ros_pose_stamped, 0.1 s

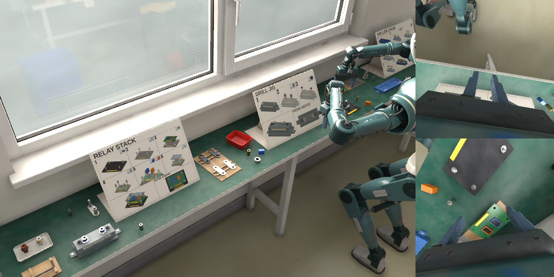R 530 -124 89, 1 1 -100, 57 82 1, 92. L 301 320 131, 0 1 -100, 6 100 0, 28. Base. Camera -556 1715 1229, 63 -48 -61, -61 -79 0
right_pose: {position: {x: 0.5303, y: -0.1240, z: 0.0891}, orientation: {x: 0.297, y: 0.955, z: 0.003, w: 0.002}}
right_gripper: {position: 0.0924}
left_pose: {position: {x: 0.3014, y: 0.3203, z: 0.1312}, orientation: {x: -0.032, y: -0.999, z: -0.003, w: 0.002}}
left_gripper: {position: 0.0277}
base: {forward: 0.0000, left: 0.0000, turn_left: 0.000}

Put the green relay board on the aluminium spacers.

right_pose: {position: {x: 0.5533, y: -0.1315, z: 0.0926}, orientation: {x: 0.470, y: 0.882, z: 0.003, w: 0.002}}
right_gripper: {position: 0.0969}
left_pose: {position: {x: 0.3015, y: 0.3204, z: 0.1311}, orientation: {x: -0.032, y: -0.999, z: -0.002, w: 0.002}}
base: {forward: 0.0000, left: 0.0002, turn_left: 0.000}
